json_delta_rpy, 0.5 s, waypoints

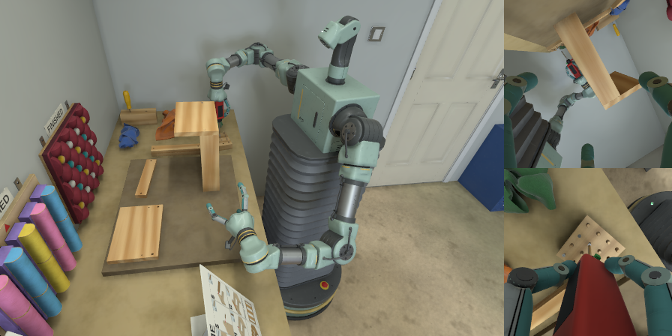R 330 -467 172, -5 -3 -100, -19 98 -2, 38, tips 0 -23 146, 26 15 146, -25 13 146. L 446 144 172, 4 -100 -3, 100 4 1, 128, tips 0 72 146, 62 -36 147, -62 -37 147. Base. Camera 653 827 900, -30 -72 -63, -94 33 6

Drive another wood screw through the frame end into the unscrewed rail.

{"right": {"position": {"x": -0.1, "y": -0.1, "z": 5.9}, "grip": 0.17, "thumb": {"thumb_x": 0.0, "thumb_y": 36.9, "thumb_z": -24.0}, "index": {"index_x": -44.9, "index_y": -26.0, "index_z": -36.1}, "middle": {"middle_x": 43.3, "middle_y": -23.6, "middle_z": -35.0}}, "left": {"position": {"x": -0.5, "y": 1.0, "z": 0.1}, "rotation": {"roll": -0.4, "pitch": 0.2, "yaw": 0.0}, "grip": 0.91, "index": {"index_x": 0.7, "index_y": -1.0, "index_z": -0.3}, "middle": {"middle_x": 0.1, "middle_y": -0.1, "middle_z": -0.5}}, "base": {"forward": 0.3, "left": 0.0, "turn_left": 0.0}}
